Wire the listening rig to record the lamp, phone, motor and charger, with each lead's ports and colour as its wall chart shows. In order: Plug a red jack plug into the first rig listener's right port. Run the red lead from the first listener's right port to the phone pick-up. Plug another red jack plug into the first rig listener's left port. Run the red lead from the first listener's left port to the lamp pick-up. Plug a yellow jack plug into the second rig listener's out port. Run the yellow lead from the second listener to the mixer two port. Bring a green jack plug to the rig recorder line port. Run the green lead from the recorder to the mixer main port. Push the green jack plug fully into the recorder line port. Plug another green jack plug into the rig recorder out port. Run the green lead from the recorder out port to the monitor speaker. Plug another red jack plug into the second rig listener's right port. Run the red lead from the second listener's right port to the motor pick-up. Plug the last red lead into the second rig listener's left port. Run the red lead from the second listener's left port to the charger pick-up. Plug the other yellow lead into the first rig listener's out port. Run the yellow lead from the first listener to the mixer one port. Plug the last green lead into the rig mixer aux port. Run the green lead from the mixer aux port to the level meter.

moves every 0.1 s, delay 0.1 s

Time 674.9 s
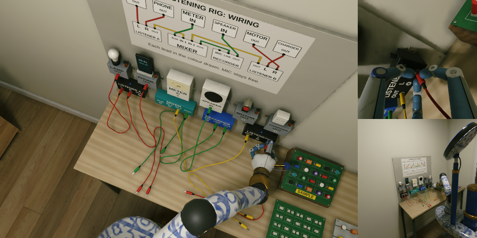C568 R595794340535540585484592463012t500485632i512507631m488507631e516715265

R499499500504501498500t500496501i492501495
R499499499508503497500i493502495m507500494
R499500498510502496500t500497501i494501496m507500495
R499500498511501496500t500499500m506500496
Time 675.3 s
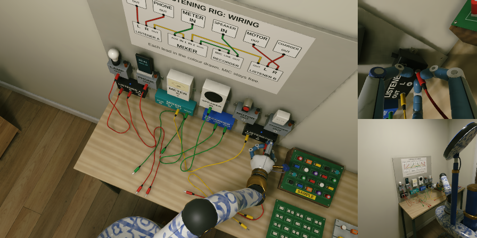C568 R595794340538532587487595471016t500482633i512509630m488509630e517715265

R500500497511500496500t500501500i495500497
R500500497510500496500i495500498m505499497e508512504
R499502497509499496500i496499498
R498503496508498496500i496499499m504498498
